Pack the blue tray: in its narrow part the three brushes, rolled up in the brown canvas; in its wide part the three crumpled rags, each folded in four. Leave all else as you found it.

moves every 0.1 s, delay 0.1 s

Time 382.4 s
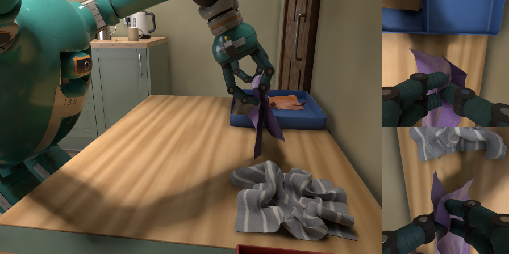C519 R533544409543590493411544515000t500493642i512506644m488508645e449468374 L542544463543590492589456484000t500504642i512493645m488494645e490476536

hold
hold
hold
hold
hold
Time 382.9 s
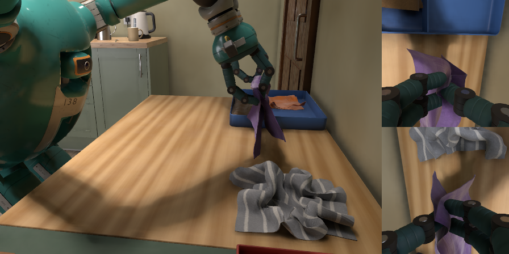C519 R533544409543590493411544515000t500493642i512506644m488508645e449468374 L542544463543590492589456484000t500504642i512493645m488494645e490476536

hold
hold
hold
hold
hold
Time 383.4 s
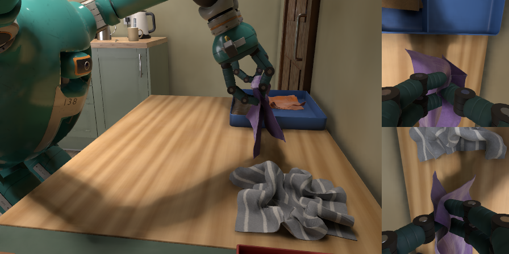C519 R533544409543590493411544515000t500493642i512506644m488508645e449468374 L542544463543590492589456484000t500504642i512493645m488494645e490476536

hold
hold
hold
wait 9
R510502498499500495500 L510502500499500495500
R520504497498500489500 L520504499498500489500
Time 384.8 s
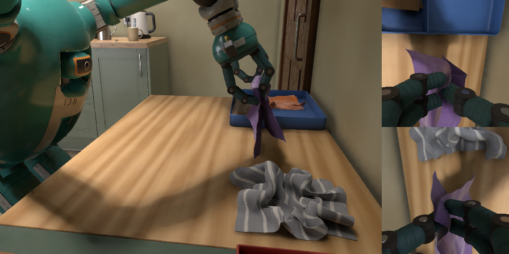C519 R533544409543590493411544515000t500493642i512506644m488508645e449468374 L542544463543590492589456484000t500504642i512493645m488494645e490476536

R522506498498500487500 L522506499498500487500e501502497
R518506499498500488500 L518505499498500488500
R514506498498500490500 L514505499498500489500
R511506499499500491500 L511506500498500490500
R507506500499500492500 L508507500498500492500
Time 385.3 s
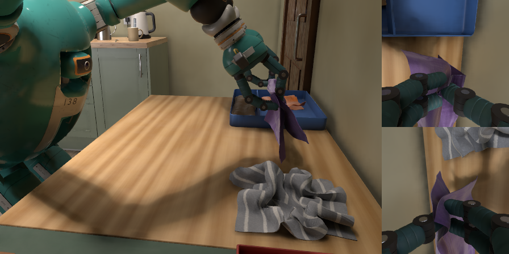C519 R543547407560579489422561513000t500493642i512506644m488508645e451471375 L552546463560579489578439486000t500504642i512493645m488494645e491478536

R503507500499500493500e501502500 L504506500499500494500
R499507501499500495500 L499507500499500495500
R495507501499500496500 L494507501499500496500
R490508502500500497500 L491508502499500497500
R487508502500500498500 L488509502500500498500
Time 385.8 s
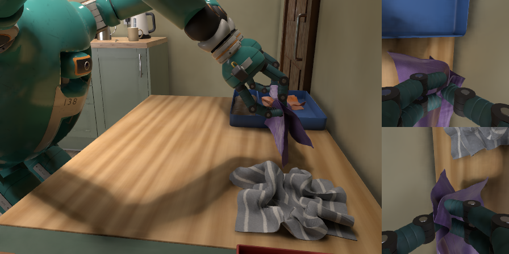C519 R544550407569572488429570512000t500493642i512506644m488508645e452473375 L554550463569572488571430488000t500504642i512493645m488494645e492480536

R486508502500500498500 L486509503500500498500
R486507502 L485507503
R486506502 L486505503
R486505502 L486504503
R485504503 L485504503e499497500
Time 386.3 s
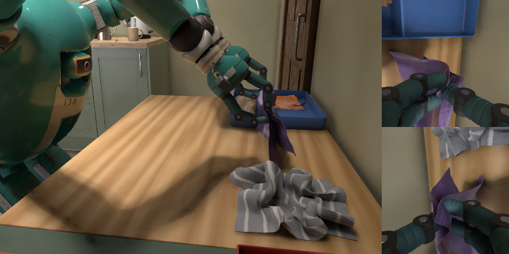C519 R537554409571569488432572512000t500493642i512506644m488508645e450475371 L547554464571570487568428488000t500504642i512493645m488494645e492481538

R484503503 L485504503e499497500
R483503503 L484503503e499497501
R483503502 L483503503
R483503502 L483502502
R483503502 L483502503
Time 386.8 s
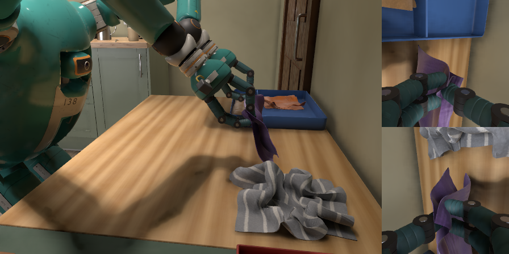C519 R528556410571569488432572512000t500493642i512506644m488508645e448475368 L538556466571570487569428488000t500504642i512493645m488494645e491479539

R483503503 L483503503
R484503503 L484503503
R484504503 L484504503
R483505503 L484504503
R483505503500500501500 L483505503
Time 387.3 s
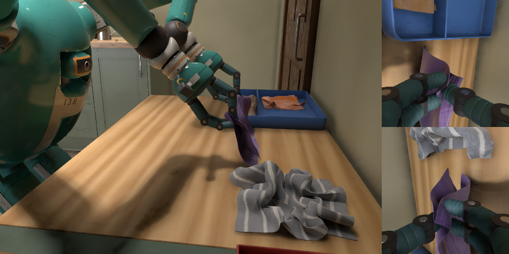C519 R519557412571569488432572512000t500493642i512506644m488508645e445476366 L529557467571570487569428488000t500504642i512493645m488494645e491479540

R484505503e499499500 L483506503501500501500
R485506502500500502500 L484507503501500502500
R485507502500500503500 L486507503500500503500
R490505502 L491505501
hold
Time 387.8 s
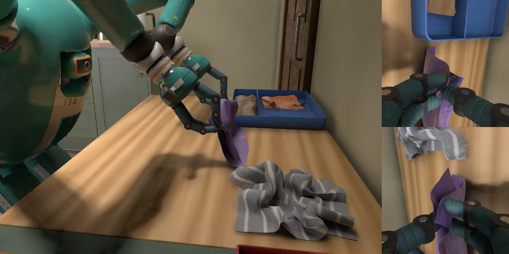C519 R511560413569571488430570512000t500493642i512506644m488508645e444476365 L520560469569571487570430488000t500504642i512493645m488494645e492480539

hold
hold
hold
hold
hold
R494504501500500501500 L493503502501500501500
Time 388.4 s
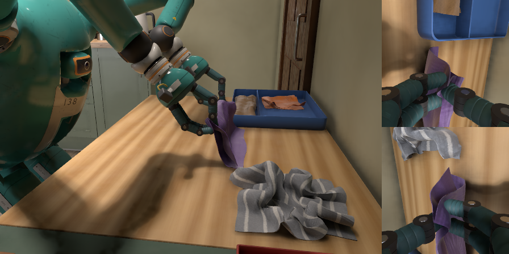C519 R510561413568572488429570512000t500493642i512506644m488508645e445476365 L520561469568572487571430488000t500504642i512493645m488494645e492480539

R487507502501500503500 L487507503501500503500
R484509502501500503500 L484509503501500503500
R485508502501500503500 L485508502500500503500e500501496
R486509502500500503500 L486509502500500503500
R487509502500500504500 L487508502501500504500
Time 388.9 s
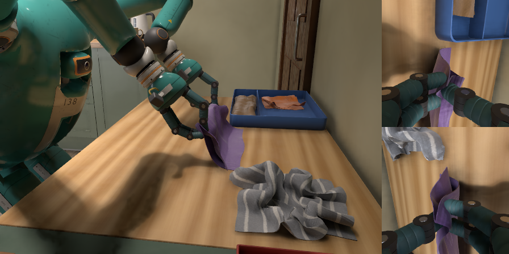C519 R504564414566575489426567513000t500493642i512506644m488508645e444477364 L514564470565575488574433487000t500504642i512493645m488494645e492481538

R487509503501500504500 L487509502501500504500
R487508502501500504500 L487508502501500503500
R487508502500500503500 L487509502501500503500
R487509502500500503500 L487509502500500504500
R488509502501500504500 L488509503500500504500
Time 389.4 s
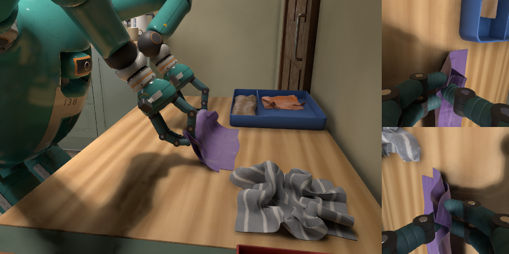C519 R497569416561579490422562513000t500493642i512506644m488508645e445479364 L506569471561579489577438486000t500504642i512493645m488494645e492483537

R488509502501500504500 L488509503501500504500
R488509502501500504500 L489509502501500504500
R488510502501500504500e503500502 L489509502501500504500
R489509502501500505500 L489509502501500504500
R491508502500500504500 L490509502501500504500
